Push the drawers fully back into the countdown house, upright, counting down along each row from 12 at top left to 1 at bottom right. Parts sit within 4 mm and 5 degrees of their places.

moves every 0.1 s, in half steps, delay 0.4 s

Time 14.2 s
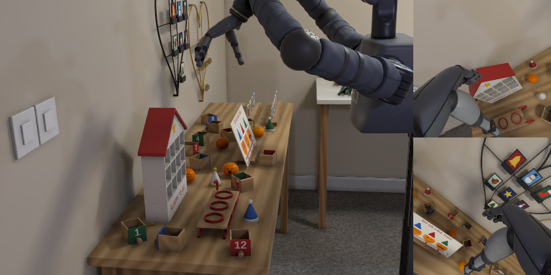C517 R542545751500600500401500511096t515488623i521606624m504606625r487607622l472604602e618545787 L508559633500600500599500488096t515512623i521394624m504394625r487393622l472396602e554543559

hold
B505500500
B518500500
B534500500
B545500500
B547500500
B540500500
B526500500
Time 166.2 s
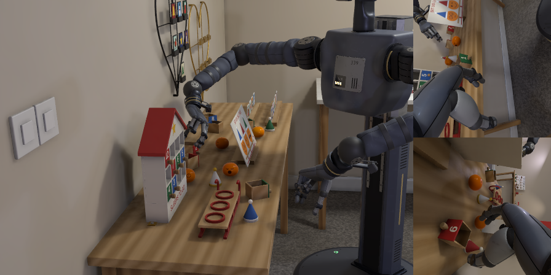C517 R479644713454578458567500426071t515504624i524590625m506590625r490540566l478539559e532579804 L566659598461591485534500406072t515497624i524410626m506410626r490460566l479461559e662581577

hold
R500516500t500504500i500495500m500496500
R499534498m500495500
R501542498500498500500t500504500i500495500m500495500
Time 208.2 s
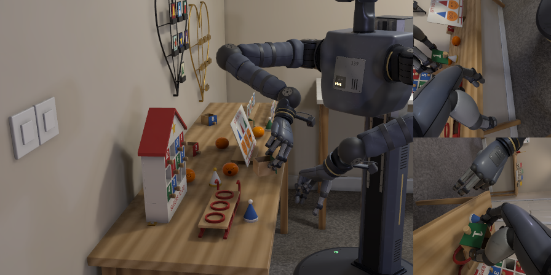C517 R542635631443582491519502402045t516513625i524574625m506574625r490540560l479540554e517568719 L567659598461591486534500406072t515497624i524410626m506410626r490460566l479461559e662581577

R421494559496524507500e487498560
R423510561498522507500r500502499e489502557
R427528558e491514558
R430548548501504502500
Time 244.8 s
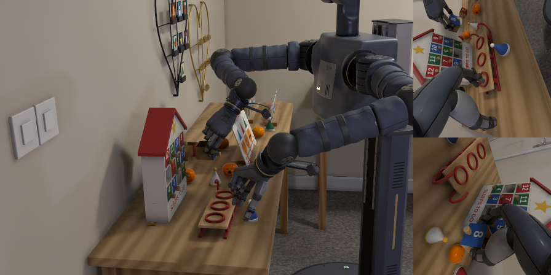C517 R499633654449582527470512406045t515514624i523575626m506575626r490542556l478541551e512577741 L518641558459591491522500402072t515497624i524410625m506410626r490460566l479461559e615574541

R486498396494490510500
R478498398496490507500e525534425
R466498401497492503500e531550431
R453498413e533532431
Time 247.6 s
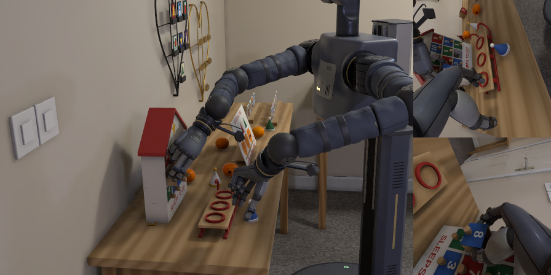C517 R474631601440580510482500402046t515514624i524575625m506575626r490543556l478541551e521587698 L518641558459591491522500402072t515497624i524410626m506410626r490460566l479461559e615574541

R524500497501500504500t500490500i500512500m500513500r500500503l500500503
R539500498502500506500t500492500i500512500m500513499r500499504l500499503
R543502507501500510500t500495500r500498507l501498506
R540504518501502512500r500499504l500499504e491500521
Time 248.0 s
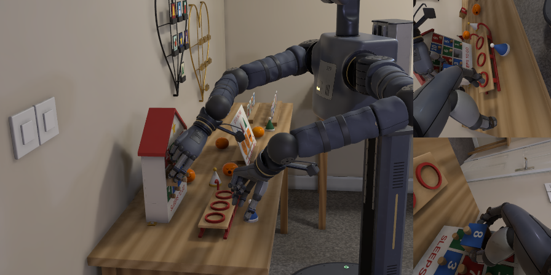C517 R474631601440580510482500402051t515511625i524577625m506577626r490543556l478541551e521587698 L518641558459591491522500402072t515497624i524410625m506410626r490460566l479461559e615574541

R523508531501502510500r500501504l500500503
R505508540503500510500r500500502l500500502
R483506536502500508500m500499500r500500502
R467500524
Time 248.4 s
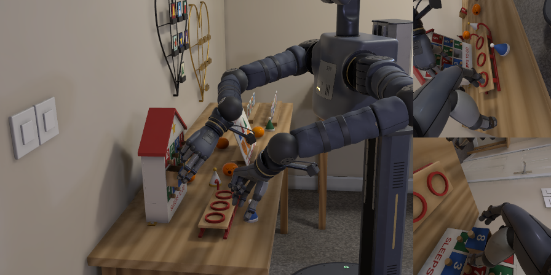C517 R482632601436576511482499402072t515503625i524589625m506590625r490541561l478540555e520588699 L518641558459591491522500402072t515497624i524410626m506410626r490460566l479461559e615574541

R459498516r500499501l501500501
R459496509r500499501
R469498507
R481500505r500500501l500499501
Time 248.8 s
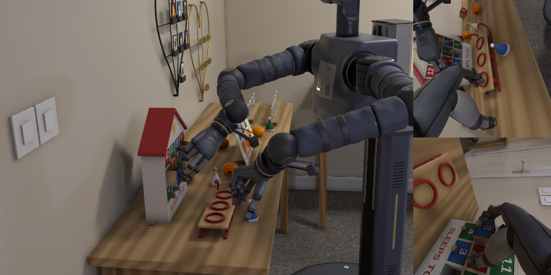C517 R481633609431571512482499402072t515503625i524590625m506591625r490541564l478540558e518588706 L518641558459591491522500402072t515497624i524410626m506410626r490460566l479461559e615574541

R490500503
Ri499500500
Rm499501501
hold
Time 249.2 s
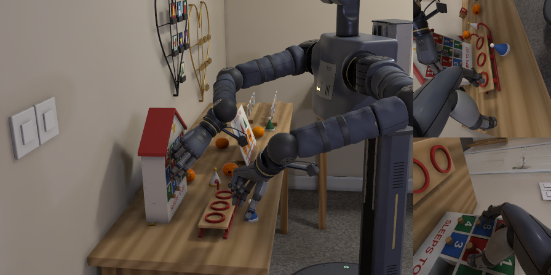C517 R474632611431571512482499402072t515503625i524590625m506590625r490540565l479540559e517588708 L518641558459591491522500402072t515497624i524410626m506410626r490460566l479461559e615574541

R499500502
R518498499
R542496495m499502500
R558488500500498500500m500501500e497492505
R559478517499496496500m500500499
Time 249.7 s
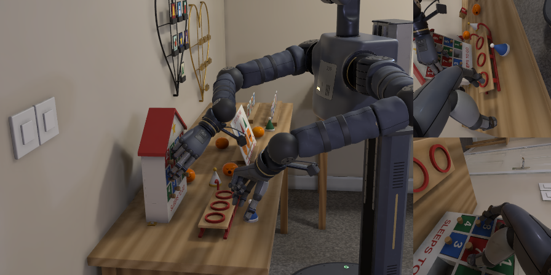C517 R474632610431571511483499402072t515503625i523590625m507589625r490540566l478539560e517588708 L519641558459591491522500402072t515497624i524410626m506410626r490460566l479461559e615574541

R554458545500492492500m500499500
R550442567499486488500
R543434579499486488500
R538432583501488489500
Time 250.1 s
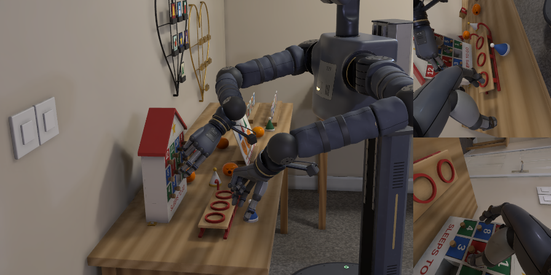C517 R483630611431571511483499401073t515503625i523590625m506591626r490540566l478539560e517587708 L518641558459591491522500402072t515497624i524410625m506410626r490460566l479461559e615574541

R534430584501490489500e491454588
R530430585501490489500e497450588
R528430586502490491500
R528430586500492492500
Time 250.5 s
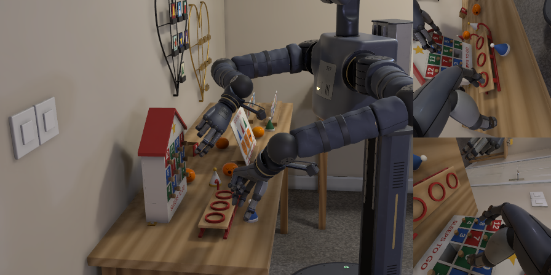C517 R493618625436577504492499400072t515503625i523590625m506590626r490540566l478539560e512582724 L518641558459591491522500402072t515497624i524410625m506410626r490460566l479461559e615574541

R528430586500492492500
R526430586502492491500
R525430584502490491500
R524430585502490491500
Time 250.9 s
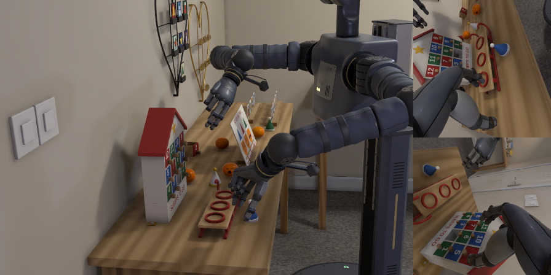C517 R500603643441580500500499400072t515503625i523590625m506590626r490540566l478539560e512572743 L518641558459591491522500402072t515497624i524410625m506410626r490460566l479461559e615575541

R524430587502492491500
R524430587501490489500
R524430585501490489500e545478573
R524430585503490489500
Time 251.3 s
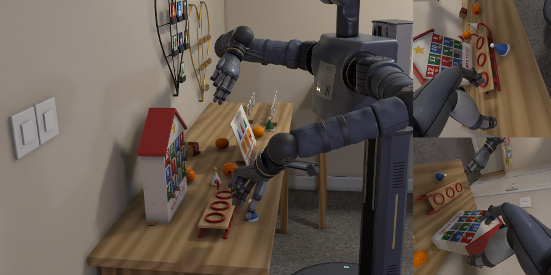C517 R506589661446584496507499400072t515503625i523590625m506590626r490540566l478539560e516566762 L518641558459591491522500402072t515497624i524410625m506410626r490460566l479461559e615575541

R526430586503488489500
R525432582503486489500
R521444567502490491500
R515458548
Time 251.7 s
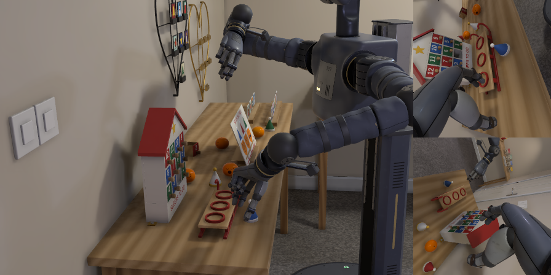C517 R512574680452587493514500401072t515503625i523590625m506590626r490540566l478539560e525561779 L518641558459591491522500402072t515497624i524410625m506410626r490460566l479461559e615574541

R508478523
R502492506
hold
hold
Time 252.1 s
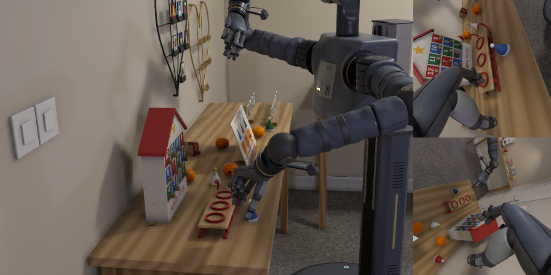C517 R517562695458590491521500402072t515503625i523590625m506590626r490540566l478539560e534559789 L518641558459591491522500402072t515497624i524410625m506410626r490460566l479461559e615574541

L520500505
L540500510
L558500513
L566498515
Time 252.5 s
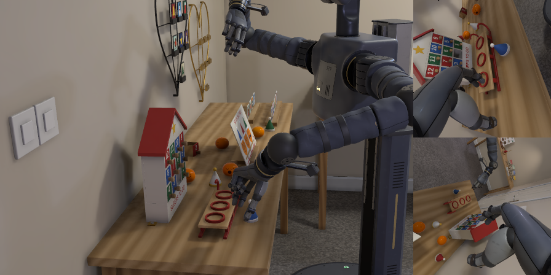C517 R518560698458590491521500402072t515503625i523590625m506590626r490540566l478539560e535559790 L518641558459591491522500402072t515497624i524410626m506410626r490460566l479461559e615574541

L558498513
L542500509
L522500504
hold
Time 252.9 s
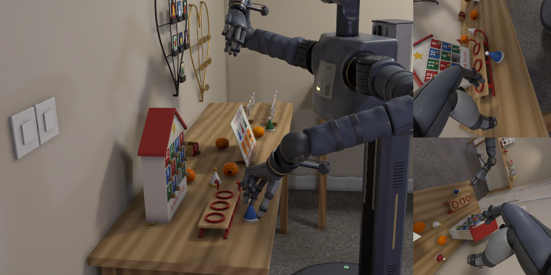C517 R518560698458590491521500402072t515503625i523590625m506590626r490540566l478539560e535558790 L528642560459591490522500402072t515497624i524410625m506410626r490460566l479461559e623574542

R500500500
hold
B500500499
B500500490
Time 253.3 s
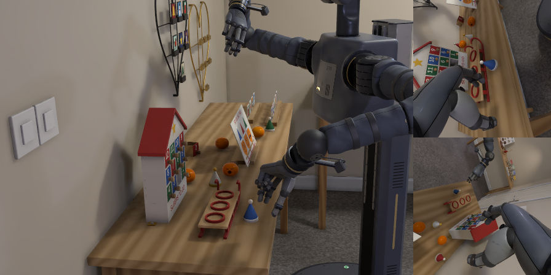C517 R518560698458590491521500402072t515503625i523590625m506590626r490540566l478539560e535558790 L536641562459591490522500402072t515497624i524410625m506410626r490460566l479461559e632574543

B500500474
L499500502 B500500456
R500500506 L497500505 B500500444
B500500438
B500500439
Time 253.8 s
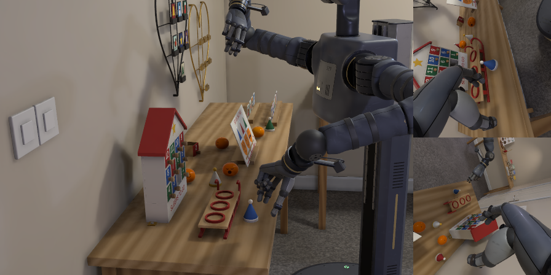C517 R518560698458590491521500402072t515503625i523590625m506590626r490540566l478539560e536558791 L535641562459591491521500402072t515497624i524410625m506410626r490460566l479461559e631574543

L500500500 B500500446
B500500458
B500500475
R499500498 L501500498
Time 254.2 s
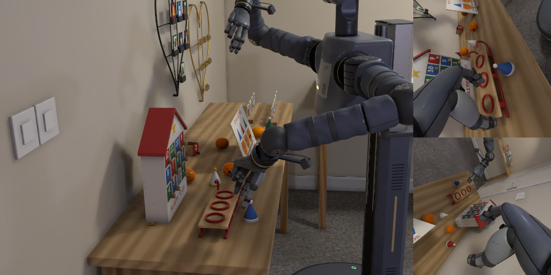C517 R522560715457590498505500400072t515503625i523590625m506590626r490540566l478539560e554559804 L516641579458591498505500400072t515497624i524410625m506410626r490460566l479461559e609574543

R499500496 L503500495
hold
hold
hold
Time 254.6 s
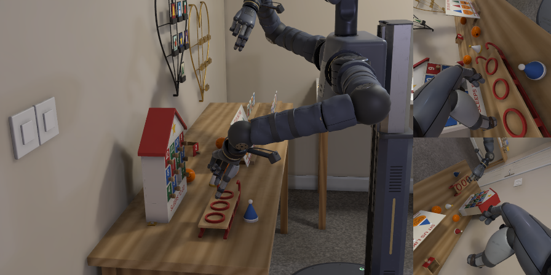C517 R527560728457590503492500400072t515503625i523590625m506590626r490540566l478539560e571559812 L504641594458591503492500400072t515497624i524410625m506410626r490460566l479461559e590574546

L497482519500502500500
L493464543
L489466574501506502500
L485476595501508504500
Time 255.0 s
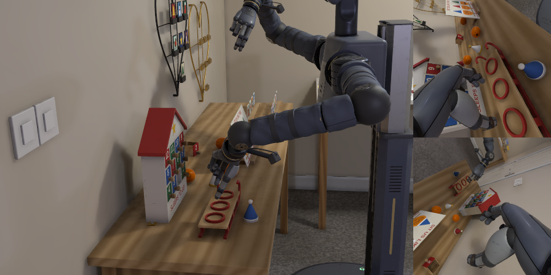C517 R527560728457590503492500400072t515503625i523590625m506590626r490540566l478539560e570559811 L504641593458591503492500400072t515497624i524410625m506410626r490460566l479461559e591574546

L484486608501508502500
L483492611501506502500
L483496611501506502500
L485498610501506502500e417496531
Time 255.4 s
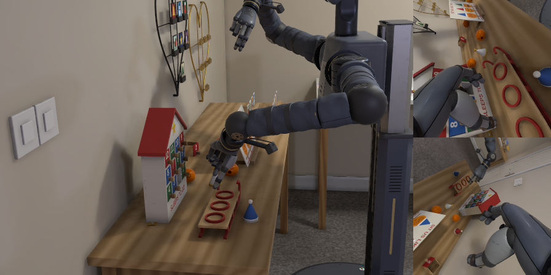C517 R527560728457590503492500400072t515503625i523590625m506590626r490540566l478539560e570559811 L503637599458591504491500400072t515497624i524410625m506410626r490460566l479461559e588574547

L485500610501506502500e415492538
L485502610501506502500e415494544
L485504610501504502500e415496553
L483502611501504502500e415496559
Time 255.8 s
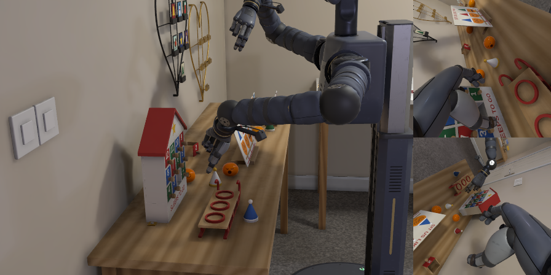C517 R527560728457590503492500400072t515503625i523590625m506590626r490540566l478539560e570559811 L499634626457590506485500401072t515497624i524410626m506410626r490460566l479461559e573574550

L483502611501504504500e417496569
L484504608503506503500e423496575
L484506608502506501500
L485506610501504502500
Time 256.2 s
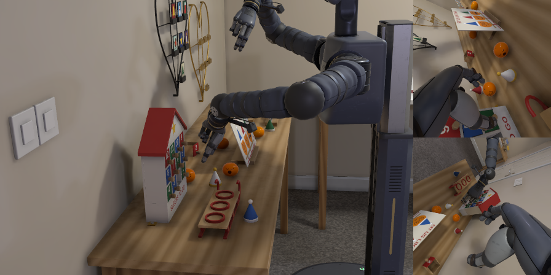C517 R527560728457590503492500400072t515503625i523590625m506590626r490540566l478539560e570559811 L496634647456589508481499402072t515497624i524410625m506410626r490460566l479461559e554573560

L485508610501504502500
L484508608501504502500e448506591
L484508608501504502500e454508598
L484508608501506502500e461508600
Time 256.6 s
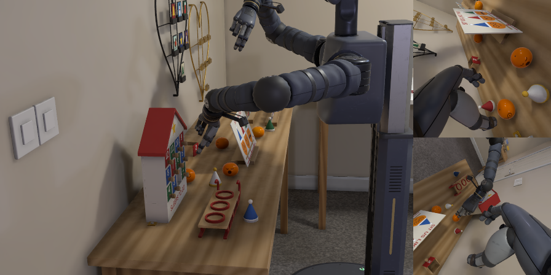C517 R527560728457590503492500400072t515503625i523590625m506590626r490540566l478539560e570558811 L492635671455589510477500403072t515497624i524410625m506410626r490460566l479461559e537572577

L482512609503506503500e470512600
L482512609503506503500
L484514608501506502500
L484516608501506502500
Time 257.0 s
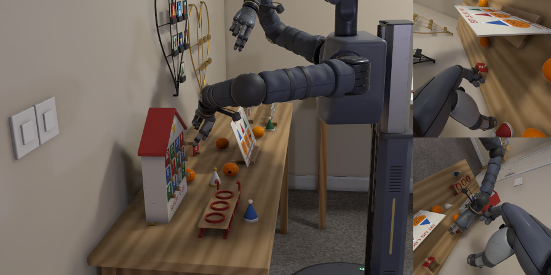C517 R527560728457590503492500400072t515503625i523590625m506590626r490540566l478539560e570558811 L488637699455588512474499403072t515497624i524410626m506410626r490460566l479461559e525574597

L484522606501508504500
L484528600503508503500
L487534574503506503500
L493536541
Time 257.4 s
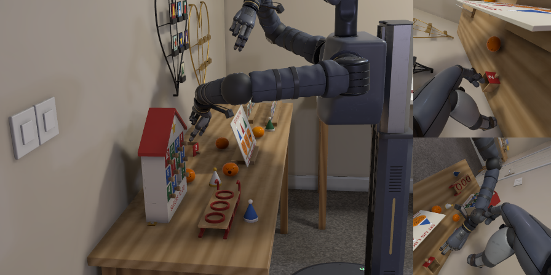C517 R527560728457590503492500400072t515503625i523590625m506590626r490540566l478539560e570559811 L484640723454588514470500405072t515497624i524410626m506410626r490460566l479461559e519578620

L496522516e510528522
hold
hold
hold
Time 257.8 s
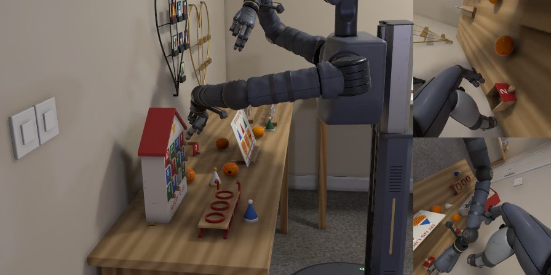C517 R527560728457590503492500400072t515503625i523590625m506590626r490540566l478539560e570559811 L481646744454587517465500407072t515497624i524410625m506410626r490460566l479461559e521587642

L498518501t500496500i500504500m500504500e505520503
L498536501t500495500m500505500e510540507
L499542498i500505500
L499538498t500496500i500505500m500505500
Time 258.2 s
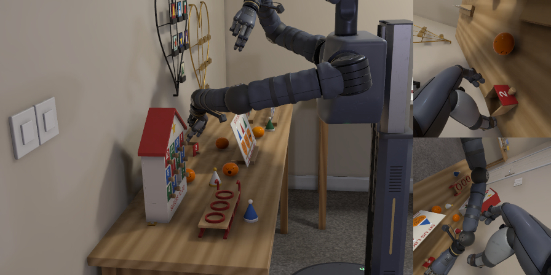C517 R527560728457590503492500400072t515503625i523590625m506590626r490540566l478539560e570558811 L480649746453587518464500407072t515497624i524410625m506410626r490460566l479461559e522590645

L499530498t500496500i500505500m500505500
L502520499t500496500i500505500m500505500
L500508500t500496500i500505500m500505500
L500502500t500496500i500505500m500505500
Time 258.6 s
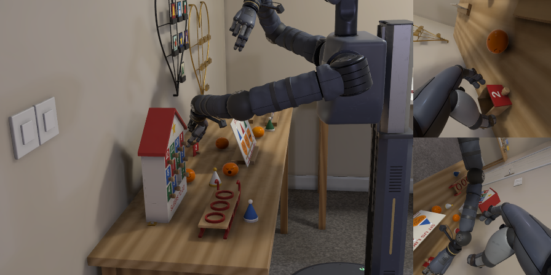C517 R527560728457590503492500400072t515503625i523590625m506590626r490540566l478539560e570559811 L480655746454587518464500407064t515493624i524414625m506414626r490460566l479461559e524596645

Lt500496500i500505500m500506500
Lt500496500i500505500m500506500
Lt500501500i500505500m500501500
Lt500496500i500501500m500502499
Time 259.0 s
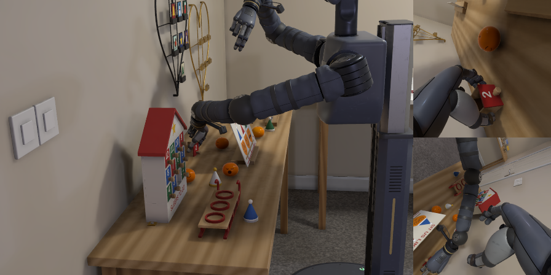C517 R527560728457590503492500400072t515503625i523590625m506590626r490540566l478539560e570559811 L480660746453587518464500407055t515489624i524419625m506419626r490460566l479461559e525599646

Lt501488499i499503499m500504498r500499498l500500498
Lt501481498i499506499m500508498r500500497
L500496500t501481497i499508499m500508498l501500497
L500478500t501482497i499510499m500510498r500500497
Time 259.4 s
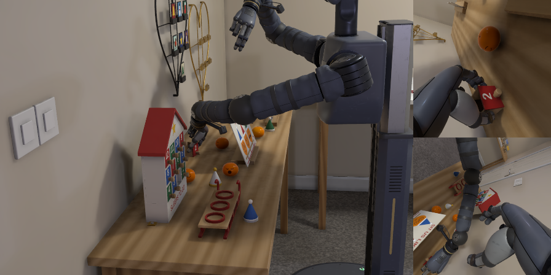C517 R527560728457590503492500400072t515503625i523590625m506590626r490540566l478539560e570559811 L480660746453587518464500407048t515487625i524425626m506424626r490460566l479461559e525599646

L498454499m500511497r500500497l501499497
L495424495
L491402490r500500497l500500498e480440481
L486392481498500501500m500510498r500500497l500500498
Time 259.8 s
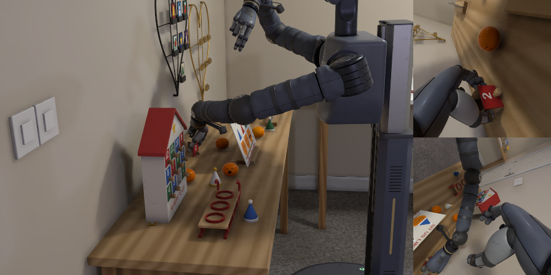C517 R527560728457590503492500400072t515503625i523590625m506590626r490540566l478539560e570559811 L480659746453587518464500407046t515485625i523424626m506424625r490460564l479461557e525599646

L485400467494498500500
L489418445485494498500
L494438425479494498500t501481497i500509498r499499498l500499498
L504460410474496495500e493444446
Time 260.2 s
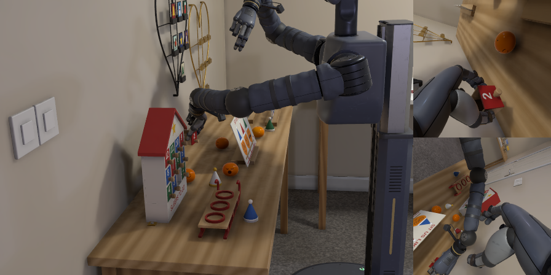C517 R527560728457590503492500400072t515503625i523590625m506590626r490540566l478539560e570559811 L479644745453586518464500407045t515485625i523425626m506425625r491460561l479460554e522591643

L516480400473496493500
L523494396476494494500
L527502395480496495500r500498499l500499499
L530508392487496497500e510488410
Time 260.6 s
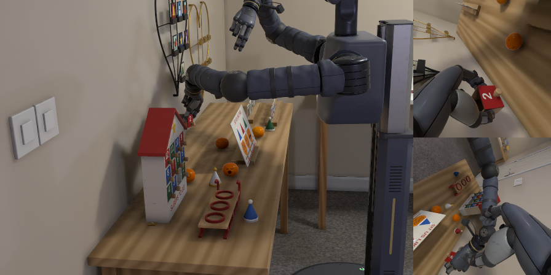C517 R527560728457590503492500400072t515503625i523590625m506590626r490540566l478539560e570559811 L477626733453588508467491406045t515485625i523425626m506425626r490460558l479460553e519578635

L532512391491496498500e517490404
L535514393e526496397
L535516395500498500500e535502393
L535516395504496501500e546508388
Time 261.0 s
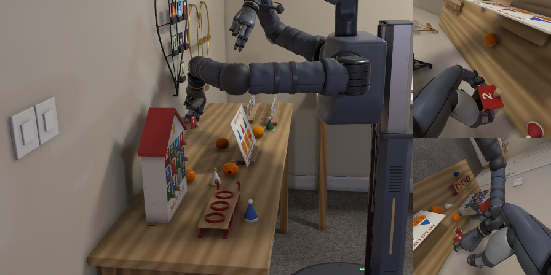C517 R527560728457590503492500400072t515503625i523590625m506590626r490540566l478539560e570559811 L481623711457590491470476408045t515485625i524425625m506425626r490459557l479459551e519570620

L535516393507496502500e555514391
L535516393510498506500e569516390
L535518393512498505500e582516390
L534518391514498506500
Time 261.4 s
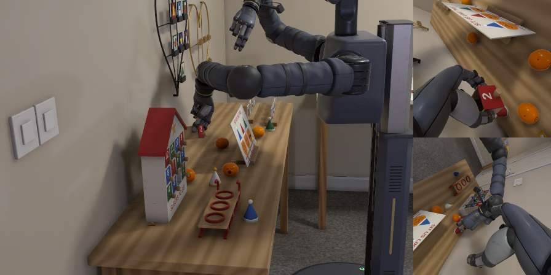C517 R527560728457590503492500400072t515503625i523590625m506590626r490540566l478539560e571558811 L488626690457589487471473408045t515485625i524425625m506425626r490458556l478458550e525569597

L532516391517498508500
L530518392517496510500
L526520391517496510500
L521520388519496509500
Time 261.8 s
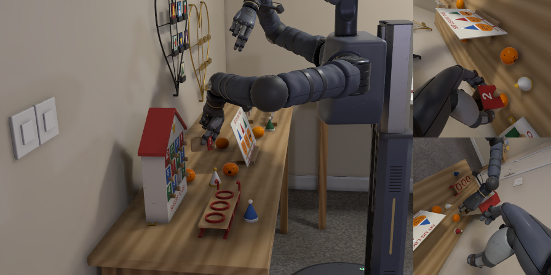C517 R527560728458590503492500400072t515503625i523590625m506590626r490540566l478539560e570559811 L496630664454588493475479405045t515485625i524425625m506425626r490458556l478458550e540572573

L513522390517496510500
L494528398513496511500
L475534416508496508500
L448536471
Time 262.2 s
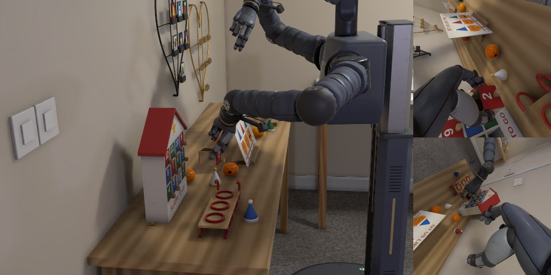C517 R527560728457590503492500400072t515503625i523590625m506590626r490540566l478539560e570559811 L502633644448585502478489403045t515485625i524425625m506425626r490458556l478458550e566576553

L430532526e425516521
L436524553e416512527
L454512552e438510523
L480506533
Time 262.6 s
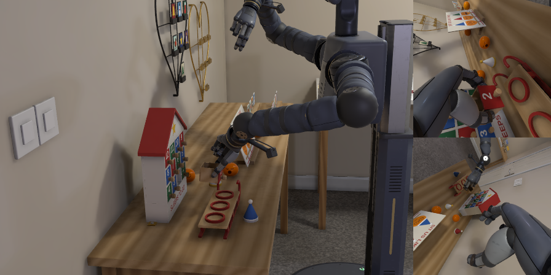C517 R527559728457590503492500400072t515503625i523590625m506590626r490540566l478539560e570559811 L503638621442581510481499402045t515485625i524425625m506425626r490458556l478458550e584576547

hold
hold
hold
L495500504503500503500
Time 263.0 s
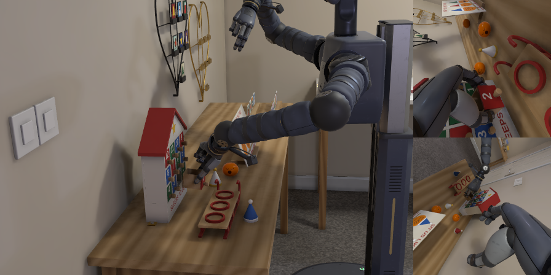C517 R526560728458590503492500400072t515503625i523590625m506590626r490540566l478539560e570559811 L489645627441580511482500402045t515485625i524425625m506425626r490458556l478458550e569579552

L491500505504500505500
L487504506503500503500
L481506505502500499500
L476500504498500492500
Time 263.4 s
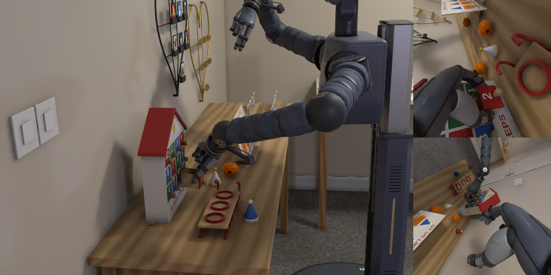C517 R527560728457590503492500400072t515503625i523590625m506590626r490540566l478539560e570559811 L488645628441580511482500402045t515485625i524425625m506425626r490458556l478458550e568579553

L476492504496500485500
L478490504498500484500
L483492505499500488500
L490496503
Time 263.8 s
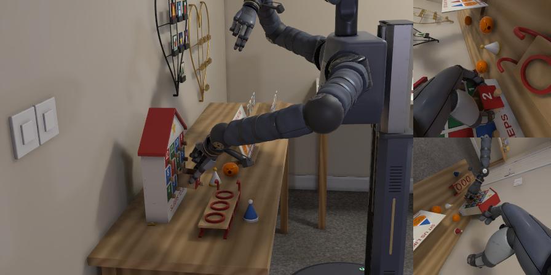C517 R527560728457590503492500400072t515503625i523590625m506590626r490540566l478539560e570559811 L486645629439579512482501402045t515485625i524425625m506425626r490458556l478458550e566581554

hold
L500498500
hold
hold
